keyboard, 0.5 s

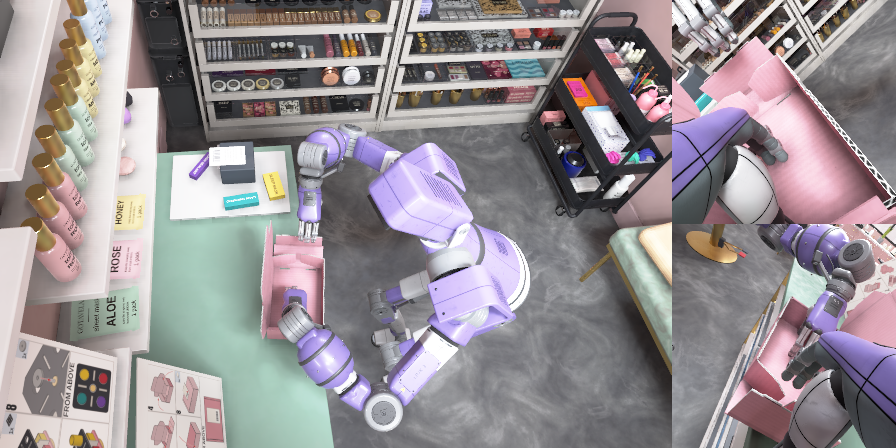R 33 1234 780, 0 100 5, -4 5 -100, 80, tips 15 -1 124, 21 94 126, 4 94 125, -13 95 122. L -1 1342 547, -7 100 1, 1 1 -100, 73, tips 15 -2 124, 21 -87 126, 4 -94 125, -12 -95 122. Base. Camera 2180, 7 84 54, 100 -8 0

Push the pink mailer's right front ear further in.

R> f22 s4 i20 q1 l1 L> z5
